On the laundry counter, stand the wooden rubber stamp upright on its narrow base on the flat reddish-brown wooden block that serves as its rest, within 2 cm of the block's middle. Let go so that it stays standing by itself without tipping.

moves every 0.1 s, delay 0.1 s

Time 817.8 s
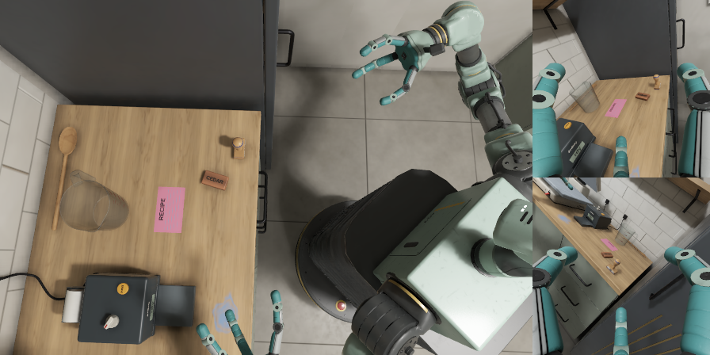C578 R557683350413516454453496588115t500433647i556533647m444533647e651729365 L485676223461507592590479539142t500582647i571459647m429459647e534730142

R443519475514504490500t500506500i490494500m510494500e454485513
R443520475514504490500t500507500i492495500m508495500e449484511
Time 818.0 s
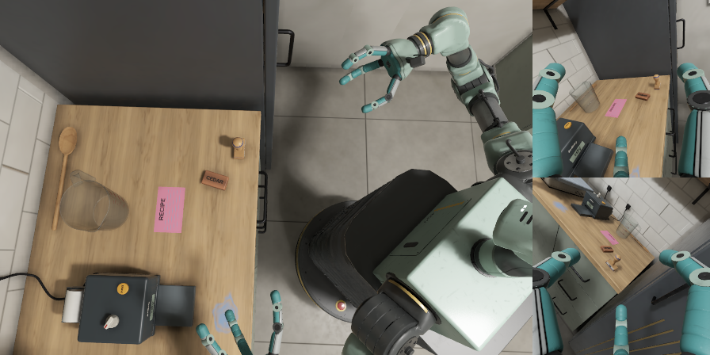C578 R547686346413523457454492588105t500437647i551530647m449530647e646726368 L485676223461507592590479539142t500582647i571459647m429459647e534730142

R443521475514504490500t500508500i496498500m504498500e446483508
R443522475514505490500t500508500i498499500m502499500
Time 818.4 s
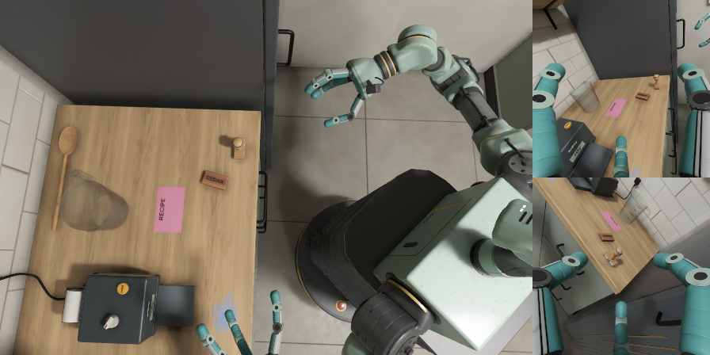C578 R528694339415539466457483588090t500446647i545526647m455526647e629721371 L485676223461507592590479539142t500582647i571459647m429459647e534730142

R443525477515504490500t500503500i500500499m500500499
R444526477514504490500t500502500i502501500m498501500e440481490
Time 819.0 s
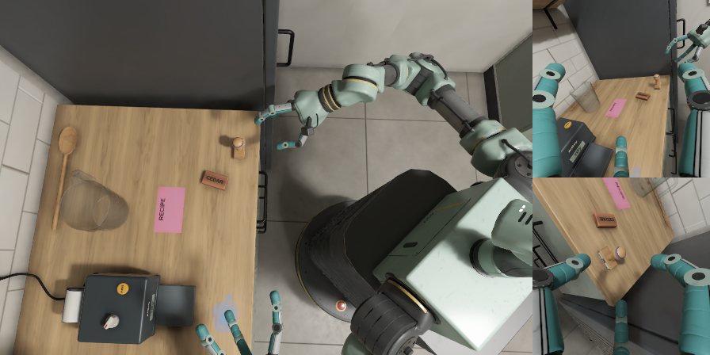C578 R503707329421558482458471586084t500449646i543525647m457525647e601712368 L485676223461507592590479539142t500582647i571459647m429459647e534730142

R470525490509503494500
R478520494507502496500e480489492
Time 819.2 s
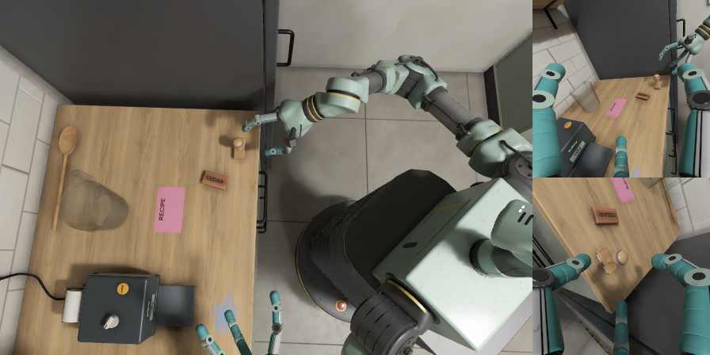C578 R494713327424564489459466584085t500449647i544526647m456526647e594710365 L485676223461507592590479539142t500582647i571459647m429459647e534730142

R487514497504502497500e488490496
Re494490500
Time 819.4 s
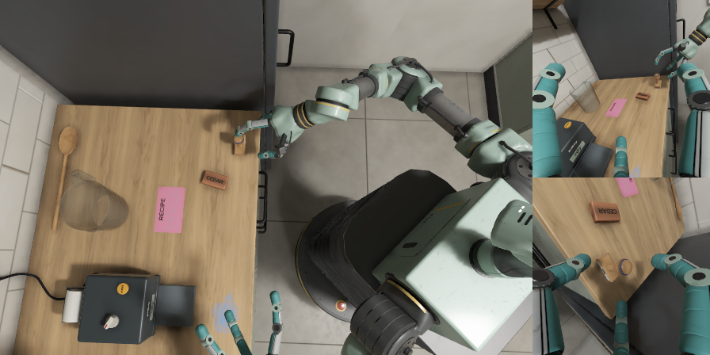C578 R491716326425566491459464584085t500449647i544526647m456526647e590709363 L485676223461507592590479539142t500582647i571459647m429459647e534730142

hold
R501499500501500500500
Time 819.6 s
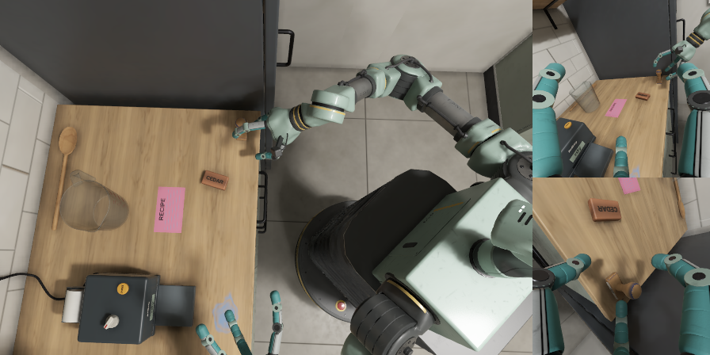C578 R490718326426567493459463584085t500449647i544526647m456526647e588707363 L485676223462507592590479539142t500582647i571459647m429459647e534730142

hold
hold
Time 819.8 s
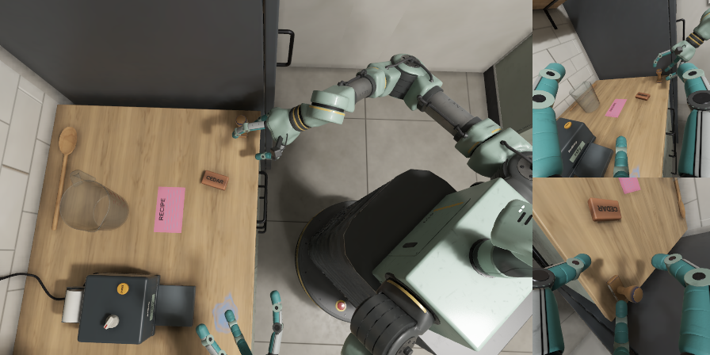C578 R490718326426567494459463584085t500449647i544526647m456526647e588706363 L485676223462507592590479539142t500582647i571459647m429459647e534730142

R501499501500503500500t500505500i496497500m504497500
R501498502500507500500e497493500
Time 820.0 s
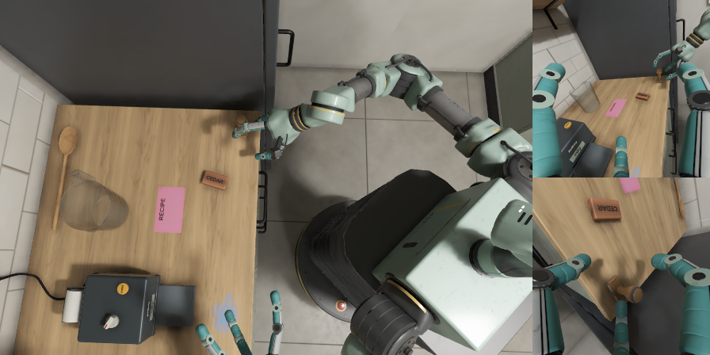C578 R490718326426567494459463583085t500450647i544526647m456526647e588706363 L485676223462507592590479539142t500582647i571459647m429459647e534730142

R501498503500513500500t500505500e495486501
R501497504500517501500t500505500i496497500m504497500e494480502
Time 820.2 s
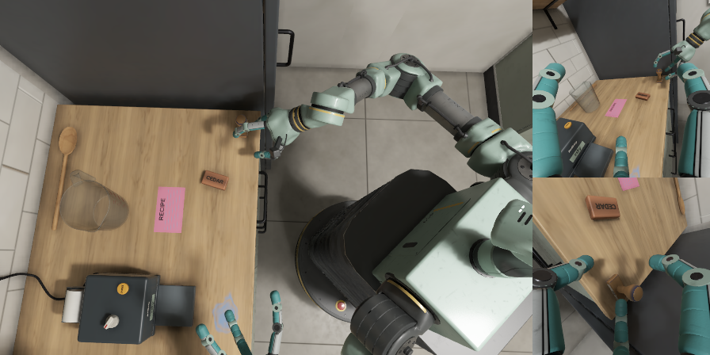C578 R489718326426568497463463585077t500454647i541523647m459523647e588705363 L485676223462507592590479539142t500582647i571459647m429459647e534730142

R501498506500520501500t500505500i496498500m504498500e491474501
R500498507500522500500t500503499i496498499m504498499e488465500
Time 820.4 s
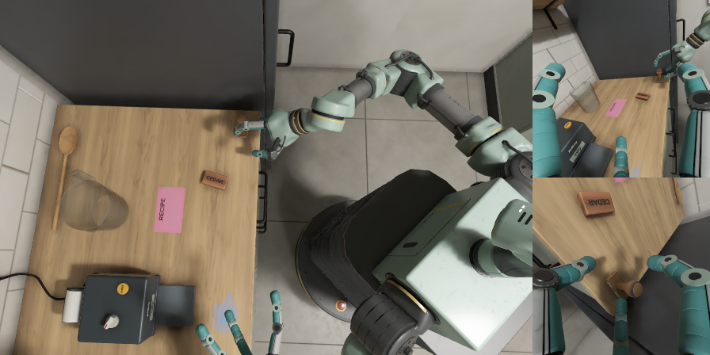C578 R489718327426567504471463588072t500456647i539522647m461522647e587702363 L485676223462507592590479539142t500582647i571459647m429459647e534730142

R500498507500523500500t500510498i487493497m513493497e486453499
R500498507500523500500t500503500i496498499m504498499e484445496
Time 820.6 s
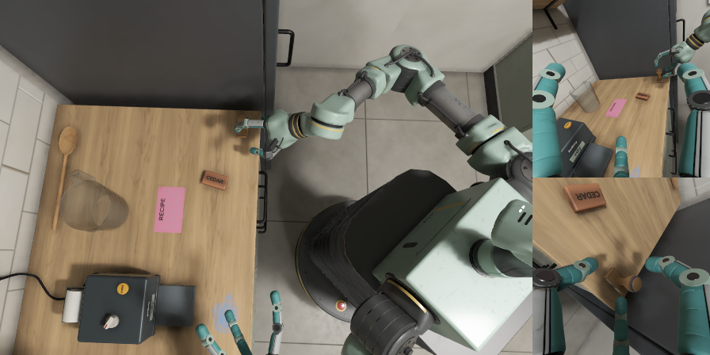C578 R489718329427567513482463591067t500459646i536521646m464521646e586698364 L485676223462507592590479539142t500582647i571459647m429459647e534730142

R500498507500523500500t500498501i502501501m498501501e482445492
R500498508500524500500e480450486
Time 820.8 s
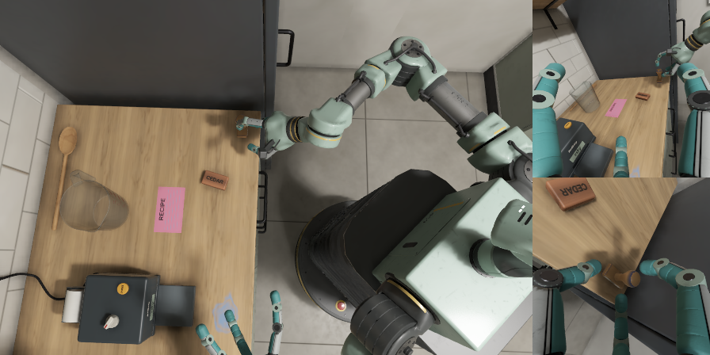C578 R489718330429567522494463593056t500463646i531518645m469518645e583689363 L485676223461507592590479539142t500582647i571459647m429459647e534730142

R499499508500524500500e479457482
R499500508500524500500e478465479
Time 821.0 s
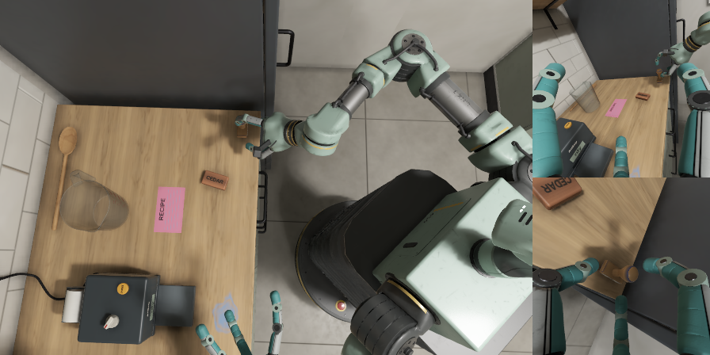C578 R489718331433567532506463593065t500459647i535520647m465520647e580680362 L485676223461507592590479539142t500582647i571459647m429459647e534730142

R498500507500523500500e478474478
R498499506500522500500e479476477
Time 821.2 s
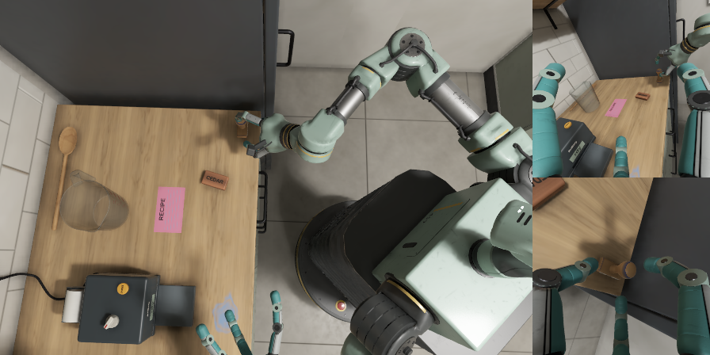C578 R489718333437567538515463591066t500459647i535520647m465520647e577674359 L485676223462507592590479539142t500582647i571459647m429459647e534730142

R499501505500519500500e480479477
R499502504500517500500e483479478
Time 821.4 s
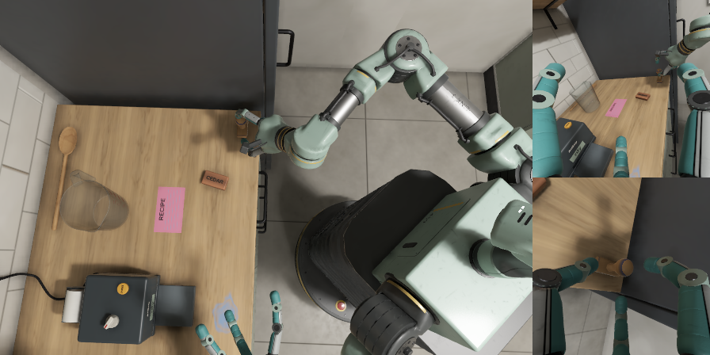C578 R488718334442567546527463589066t500459647i535520647m465520647e573670355 L485676223462507592590479539142t500582647i571459647m429459647e534730142

R500501503500513501500e486483481
R500501502500510501500
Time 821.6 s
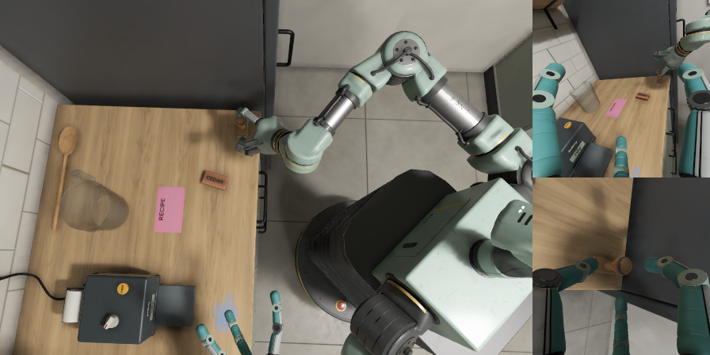C578 R488719335448567552537463585066t500459647i535520647m465520647e571667351 L485676223462507592590479539142t500582647i571459647m429459647e534730142

hold
R501499501500503500500
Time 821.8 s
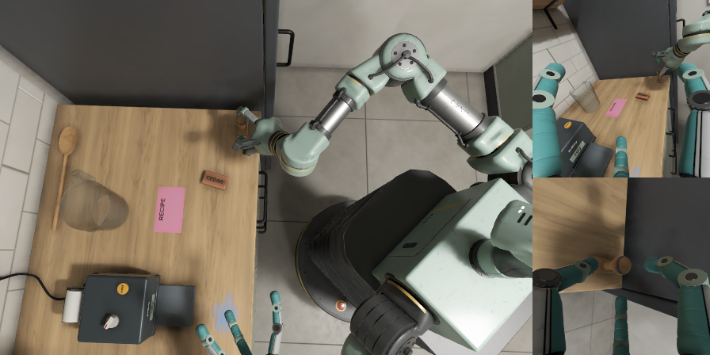C578 R488719335450567555541463583066t500459647i535520647m465520647e569664349 L485676223461507592590479539142t500582647i571459647m429459647e534730142

hold
hold
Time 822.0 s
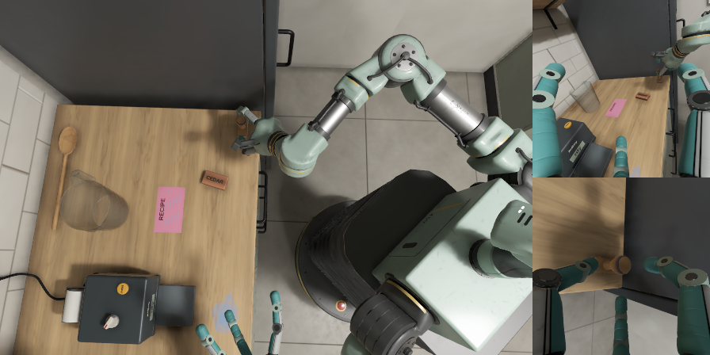C578 R488720336451567556543463582066t500459647i535520647m465520647e568664348 L485676223462507592590479539142t500582647i571459647m429459647e534730142

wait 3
R502498499
R503498499
hold
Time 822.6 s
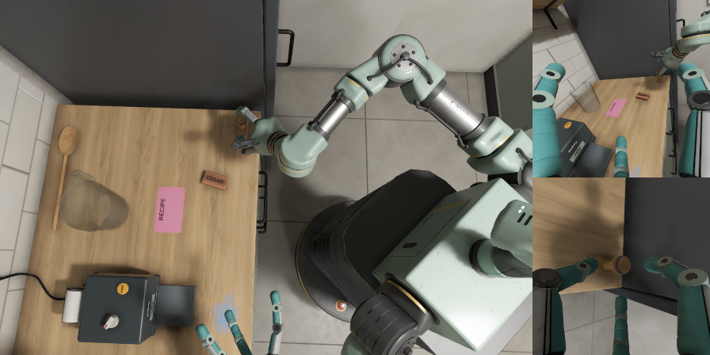C578 R488719336451567556543463582066t500459647i535520647m465520647e568664348 L485676223462507592590479539142t500582647i571459647m429459647e534730142

hold
hold
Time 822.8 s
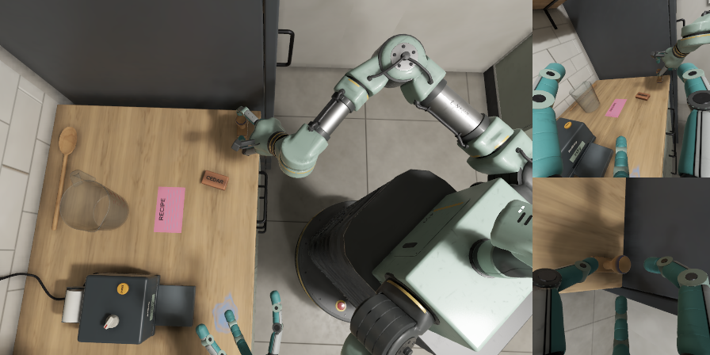C578 R488719335451567556543463582066t500459647i535520647m465520647e568664348 L485676223462507592590479539142t500582647i571459647m429459647e534730142

hold
R498502503t500505500i495497500m505497500e498500498
R495505506e497501497
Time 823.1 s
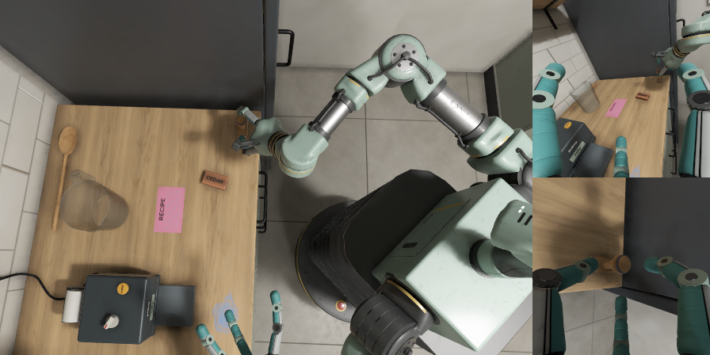C578 R488719335451567556543463582066t500459647i535520647m465520647e568664348 L485676223462507592590479539142t500582647i571459647m429459647e534730142

R492509508t500505500i495497500m505497500e496502496
R492511509t500505500i495497500m505497500e496500495
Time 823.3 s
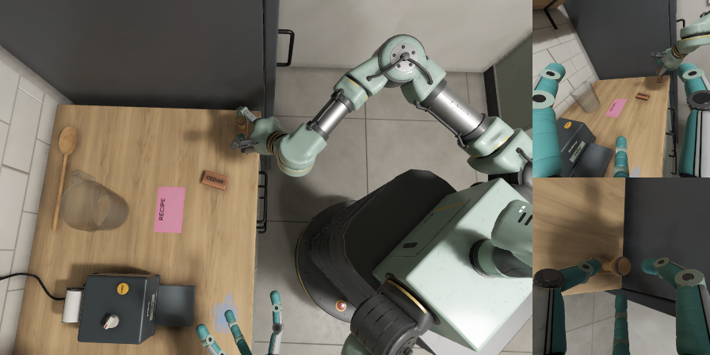C578 R487720337451567556543463582057t500463647i532518647m468518647e568663348 L485676223462507592590479539142t500582647i571459647m429459647e534730142

R492512510t500505500i495497500m505497500e496500495
R493510509t500505500i495497500m505497500e496500495
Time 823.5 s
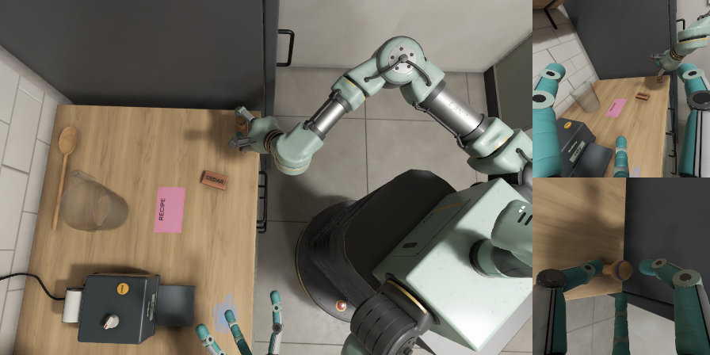C578 R485722338451567556543463582053t500465647i530517647m470517647e567664347 L485676223462507592590479539142t500582647i571459647m429459647e534730142

R495508508t500505500i495497500m505497500e496502496
R496506505t500505500i495497500m505497500e496502496
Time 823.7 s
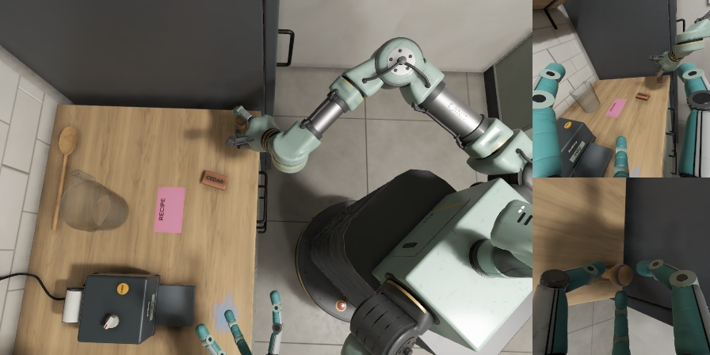C578 R484724340451567556543463582044t500469647i526515647m474515647e567663346 L485676223462507592590479539142t500582647i571459647m429459647e534730142

R498503504t500505500i495497500m505497500e497499496
Rt500505500i495497500m505497500e497498496
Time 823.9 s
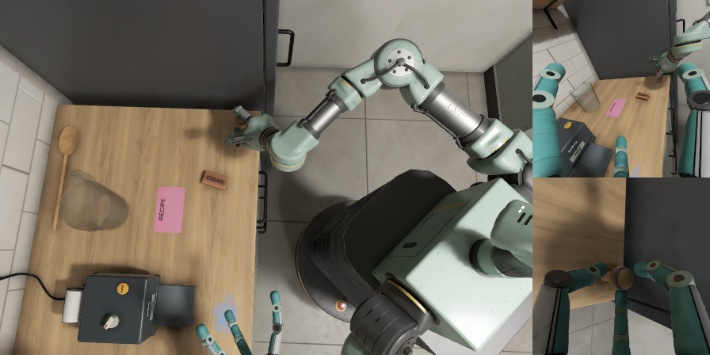C578 R483726341452567556543463582037t500473647i523513647m477513647e566663346 L485676223462507592590479539142t500582647i571459647m429459647e534730142

Rt500505500i495497500m505497500
R501499500t500505500i495497500m505497500
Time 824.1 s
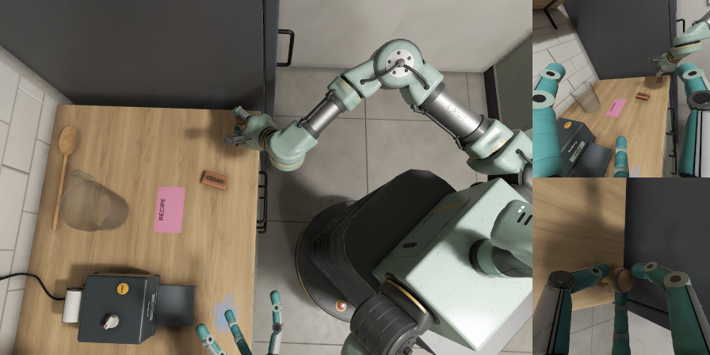C578 R483726341451567556543463582031t500476647i520511647m480511647e566663345 L485676223462507592590479539142t500582647i571459647m429459647e534730142

Rt500505500i499500500m501500500
Rt500503499i494497498m505497498
Rt500508496i487493493m513493493
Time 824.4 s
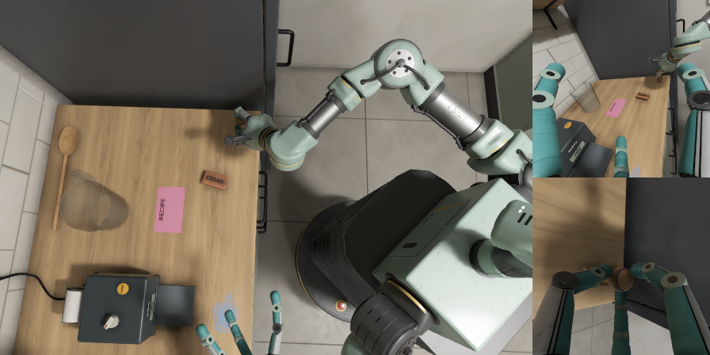C578 R482726341451567556543463582028t500478647i519511648m481511648e566662345 L485676223462507592590479539142t500582647i571459647m429459647e534730142

Rt500513493i480488489m520488489
Rt500514493i479488488m520488488
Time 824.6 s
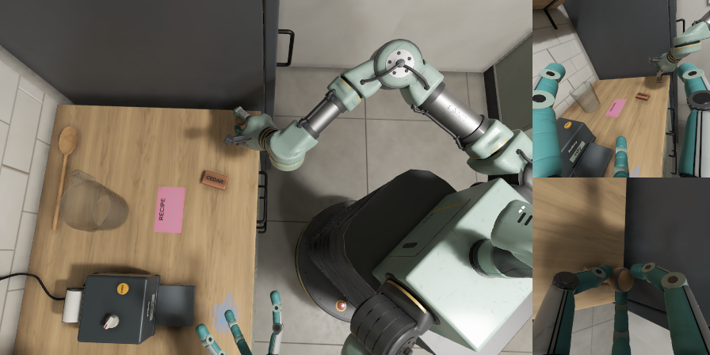C578 R482726341451567556543463582026t500479647i519511647m482511647e566663345 L485676223462507592590479539142t500582647i571459647m429459647e534730142

Ri480489489m520489489
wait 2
R501491498500499500500e500489496
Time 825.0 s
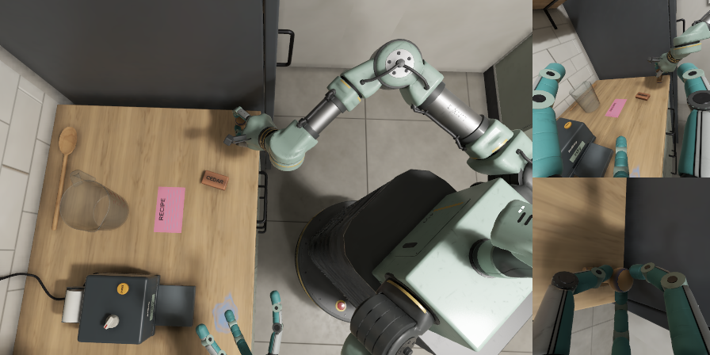C578 R482726341451567556543463582025t500479646i518510647m482510646e566663345 L485676223462507592590479539142t500582647i571459647m429459647e534730142

R500483496500496500500e502480495
R499476493500490500500
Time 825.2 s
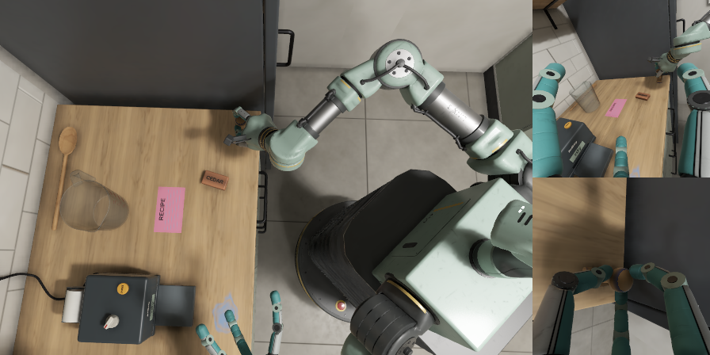C578 R482726341451567556543463582025t500480646i518510647m482510646e566662345 L485676223462507592590479539142t500582647i571459647m429459647e534730142

R498476489500485500500
R496478486500480500500
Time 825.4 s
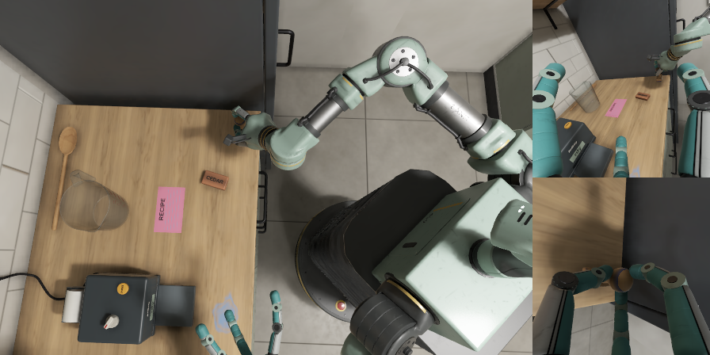C578 R482723340449567554540463584025t500480646i518510647m482510646e567658344 L485676223462507592590479539142t500582647i571459647m429459647e534730142

R493480482500478500500 L502498501
R492482480500476500500
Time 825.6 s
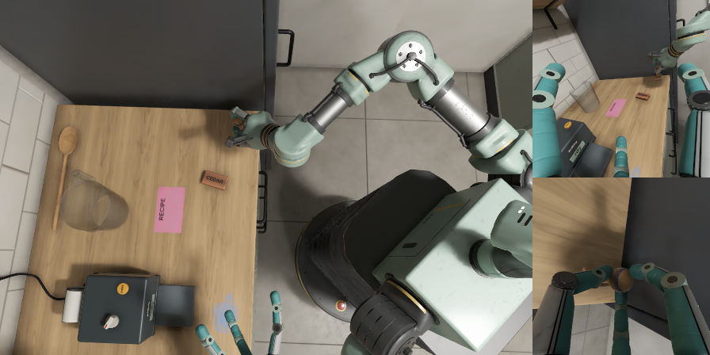C578 R481720338446567550534463586025t500480646i518510647m482510646e569656346 L485676223462507592590479539142t500582647i571459647m429459647e534730142

R491484477500476500500
R491486476500476500500
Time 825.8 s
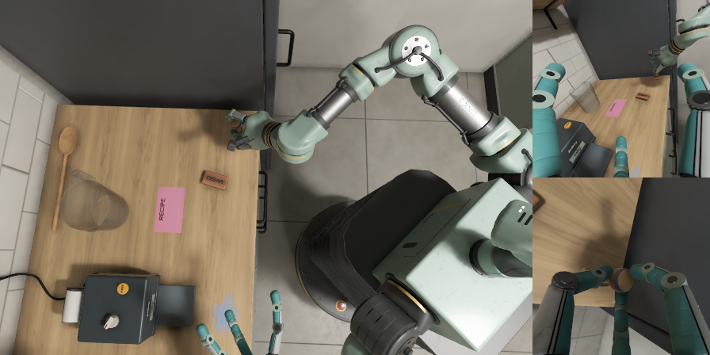C578 R480717335440567543523463590025t500480646i518510647m482510646e571655348 L485676223462507592590479539142t500582647i571459647m429459647e534730142

R490489475499476500500
R490491476499476500500
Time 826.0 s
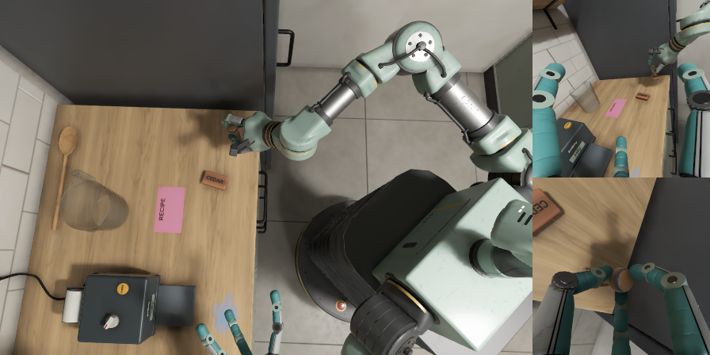C578 R477714330434567533507462592025t500480646i518510647m482510646e572655349 L485676223462507592590479539142t500582647i571459647m429459647e534730142

R490492476499476501500
R489493475500476501500
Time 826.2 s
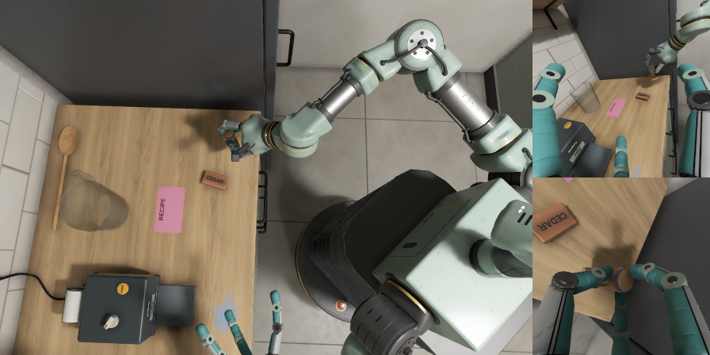C578 R475713326430568523495463593025t500480646i518510647m482510646e573656351 L485676223462507592590479539142t500582647i571459647m429459647e534730142

R489495475500476500500
R489497474500476500500
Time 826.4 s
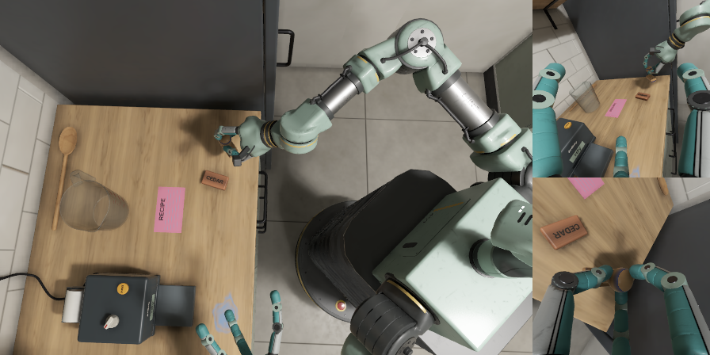C578 R473712322427568513483463591025t500480646i518510647m482510646e574657352 L485676223462507592590479539142t500582647i571459647m429459647e534730142

R489499474500476500500
R489501474500476501500
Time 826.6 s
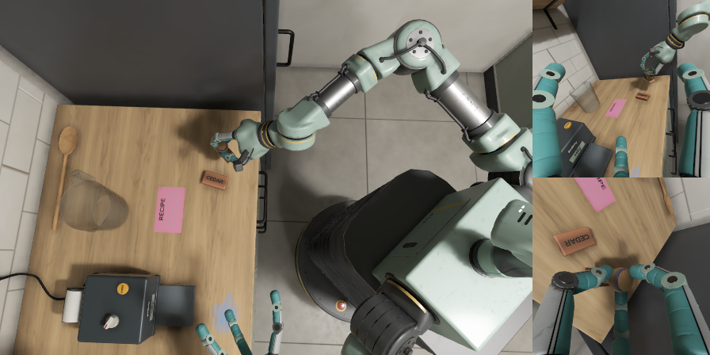C578 R471712317427568504470463588025t500480646i518510647m482510646e573658352 L485676223462507592590479539142t500582647i571459647m429459647e534730142

R489503475500476501500
R489505476500477501500
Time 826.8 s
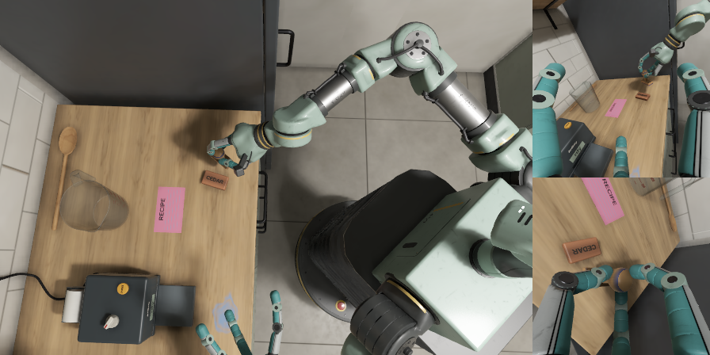C578 R469712313427568494459463583025t500480646i518510647m482510646e573660352 L485676223462507592590479539142t500582647i571459647m429459647e534730142

R490507478500478500500
R492509482499480500500
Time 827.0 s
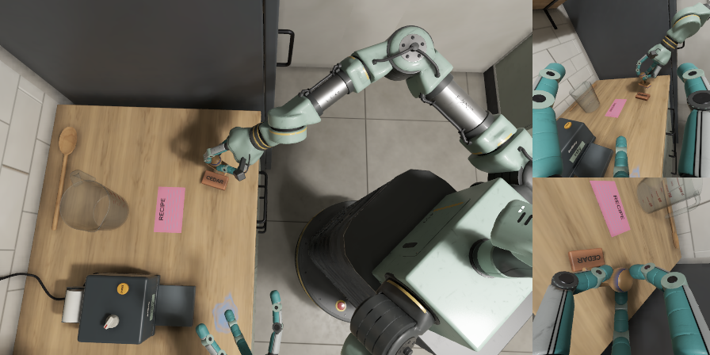C578 R467713309428568484448463577025t500480646i518510647m482510646e571663351 L485676223462507592590479539142t500582647i571459647m429459647e534730142

R494510486499483501500
R497512490500488501500
